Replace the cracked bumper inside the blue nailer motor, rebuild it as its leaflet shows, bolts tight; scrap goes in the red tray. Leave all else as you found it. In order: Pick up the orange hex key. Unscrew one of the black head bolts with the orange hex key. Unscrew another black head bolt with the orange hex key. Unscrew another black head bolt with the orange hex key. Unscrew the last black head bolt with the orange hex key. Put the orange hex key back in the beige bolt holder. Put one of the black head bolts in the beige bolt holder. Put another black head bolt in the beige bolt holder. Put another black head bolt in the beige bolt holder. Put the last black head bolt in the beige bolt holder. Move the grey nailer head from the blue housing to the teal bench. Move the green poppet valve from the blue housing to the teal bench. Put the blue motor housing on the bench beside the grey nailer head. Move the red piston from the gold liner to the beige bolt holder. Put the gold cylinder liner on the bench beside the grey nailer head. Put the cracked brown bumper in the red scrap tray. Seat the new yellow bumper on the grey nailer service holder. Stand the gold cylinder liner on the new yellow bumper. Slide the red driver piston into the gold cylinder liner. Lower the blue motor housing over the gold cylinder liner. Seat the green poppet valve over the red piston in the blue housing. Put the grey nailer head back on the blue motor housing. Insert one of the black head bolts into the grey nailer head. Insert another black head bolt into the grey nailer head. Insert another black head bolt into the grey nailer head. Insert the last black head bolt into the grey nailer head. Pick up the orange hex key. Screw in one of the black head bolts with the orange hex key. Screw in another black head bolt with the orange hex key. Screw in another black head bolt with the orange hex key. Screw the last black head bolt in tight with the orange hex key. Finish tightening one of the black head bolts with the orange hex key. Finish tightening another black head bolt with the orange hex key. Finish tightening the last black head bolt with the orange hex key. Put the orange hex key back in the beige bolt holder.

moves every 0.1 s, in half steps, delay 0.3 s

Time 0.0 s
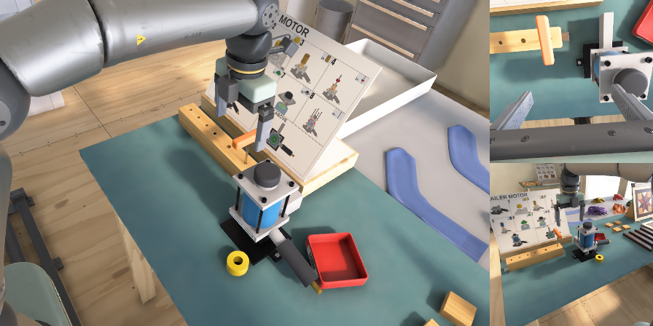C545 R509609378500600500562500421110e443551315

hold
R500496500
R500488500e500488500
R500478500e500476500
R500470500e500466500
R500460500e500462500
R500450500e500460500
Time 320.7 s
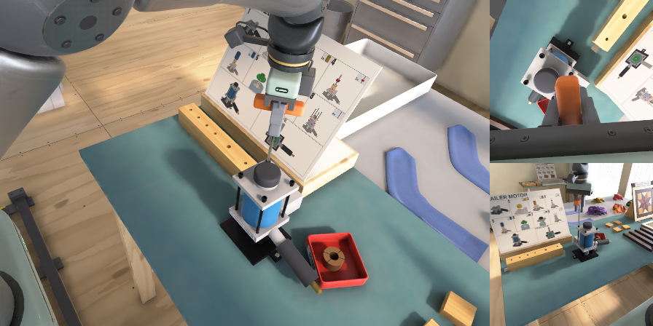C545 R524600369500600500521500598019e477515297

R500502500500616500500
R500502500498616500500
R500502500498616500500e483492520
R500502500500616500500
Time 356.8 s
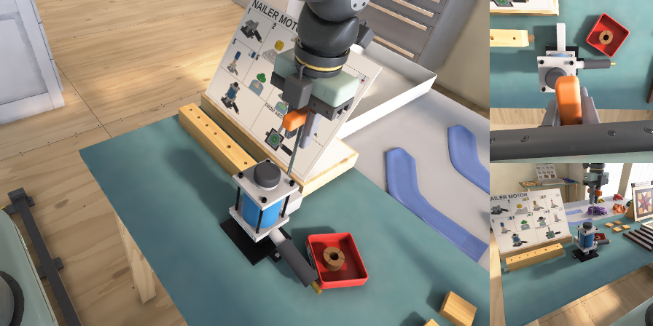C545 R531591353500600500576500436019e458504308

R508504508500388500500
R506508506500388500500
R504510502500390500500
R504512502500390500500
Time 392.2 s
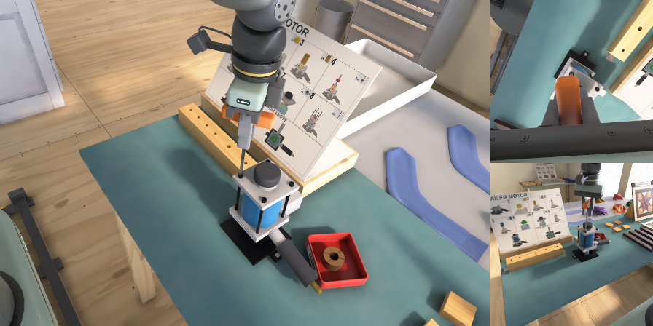C545 R511599359500600500523500597019e448500307

R500508500500550500500
R500508500500600500500
R500508500500616500500
R500508500500618500500
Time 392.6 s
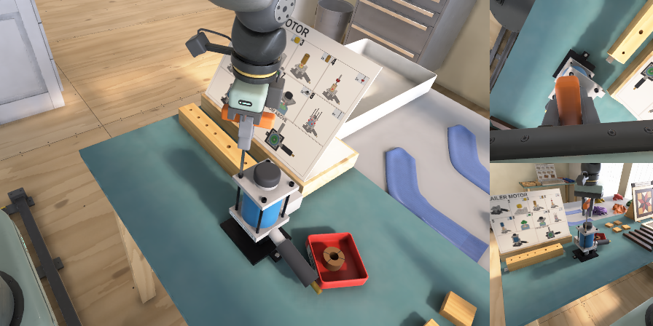C545 R511599359500600500522500598019e448500307

R500508500500620500500
R500508500500620500500
R500508500500620500500
R500508500500620500500
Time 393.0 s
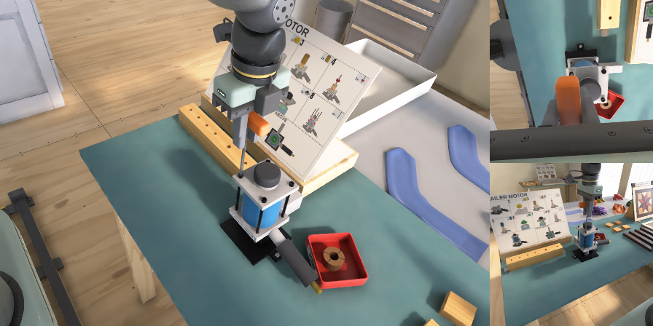C545 R511599359500600500585500553019e447500309

R500508500500618500500
R500508500500618500500
R500508502500620500500
R500508502500620500500
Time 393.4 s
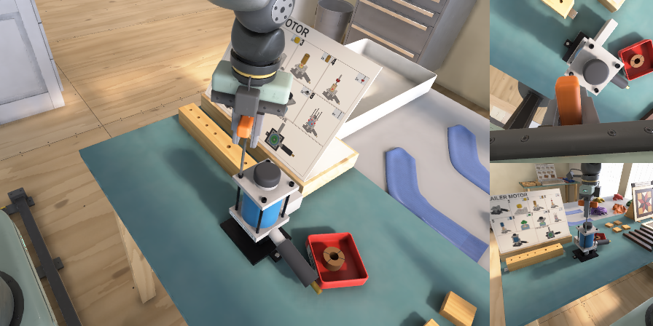C545 R510599359500600500595500468019e445500311

R500508502500620500500
R500508502500620500500
R500508502500620500500
R500508502500618500500
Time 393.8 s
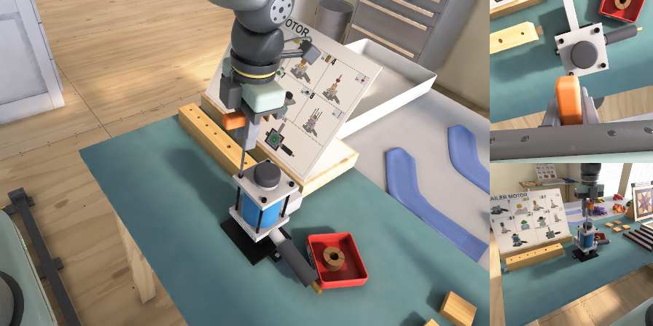C545 R510599359500600500535500406019e444500313

R500508502500618500500
R500508502500620500500
R500508500500620500500
R502508500500620500500
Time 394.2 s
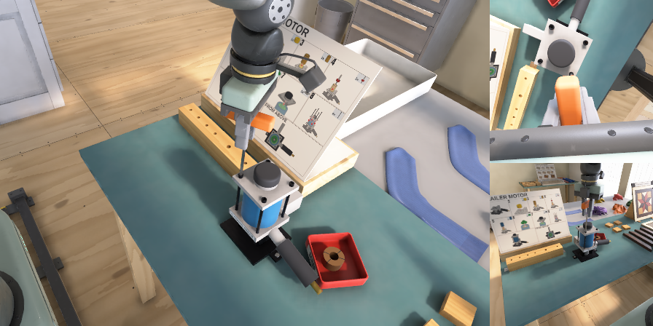C545 R510599359500600500450500413019e442500316

R502504500500618500500
R502502500500618500500
R500502500500618500500
R500502500500610500500
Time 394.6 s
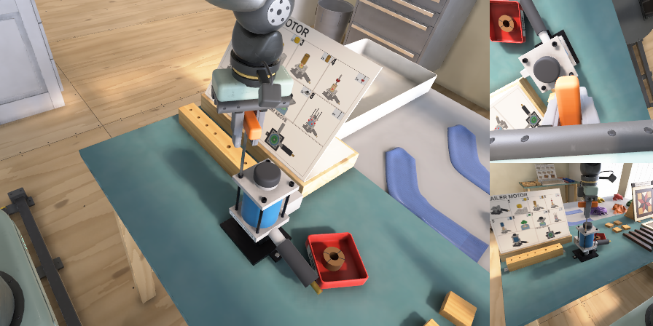C545 R511599359500600500401500484019e441500319

R500494500500570500500
R500488502500518500500
R500490502500456500500
R498496500500410500500
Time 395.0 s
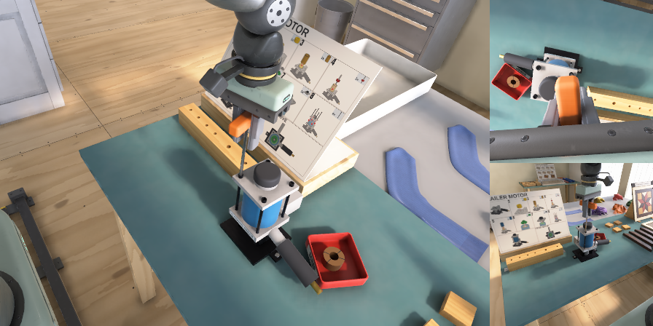C545 R511600359500600500424500565019e439501321

R498500500500392500500
R498500500500390500500
R500500500500388500500
R500500500500388500500
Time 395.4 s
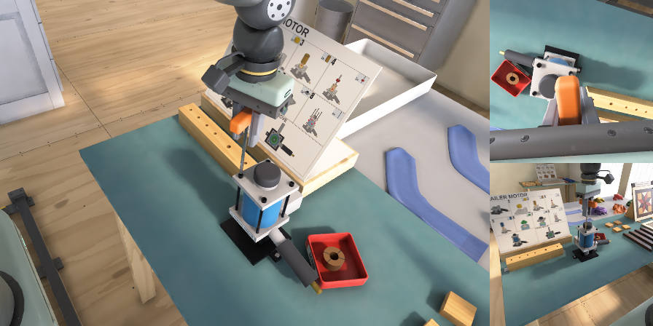C545 R511598359500600500410500545019e439500320

R500500500500388500500
R498500498500388500500
R498500498500388500500
R500500500500388500500
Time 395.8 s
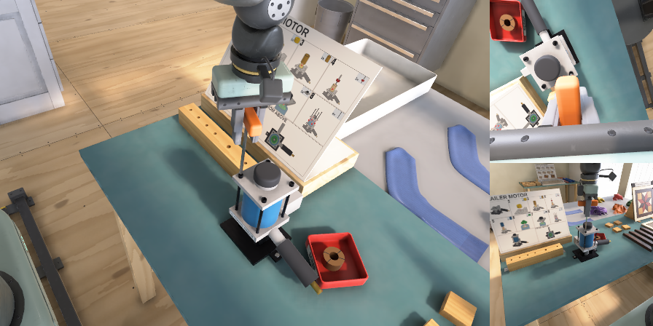C545 R510598359500600500407500463019e440500318

R500500500500388502500
R500500498500388502500
R500500498500388500500
R500500500500388500500
